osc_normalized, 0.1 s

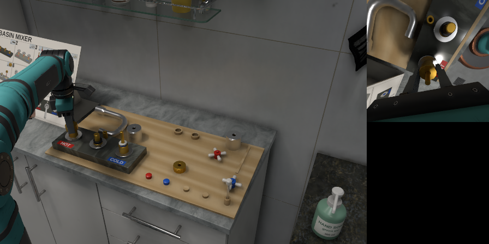R 575 132 84, 0 0 -100, -91 -42 0, 39. Base. Camera -285 -425 779, 80 17 -58, 20 -98 -1

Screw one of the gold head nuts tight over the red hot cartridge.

[0.001, -0.003, 0.000, 0.000, 0.000, -0.316, 0.47, 0.000, 0.000, 0.000]
